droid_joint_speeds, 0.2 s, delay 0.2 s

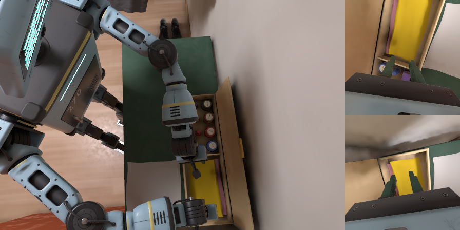R joints 100 24 -102 53 -97 61 -84, 691 -256 128, 34 -3 -94, -84 -45 -29, 35. L joints 101 -7 -105 56 77 -62 4, 597 -82 126, 37 -8 -93, -85 -44 -30, 38. Torso joints 491. Base. Camera 517 -165 1039, -9 25 -96, 94 35 0

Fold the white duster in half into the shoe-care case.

[0.03, 0.07, -0.02, 0.25, 0.17, 0.39, -0.22, 0.64, 0.02, 0.02, 0.04, 0.21, 0.41, -0.31, 0.37, 0.62, -0.008, 0.000, 0.000, 0.00]
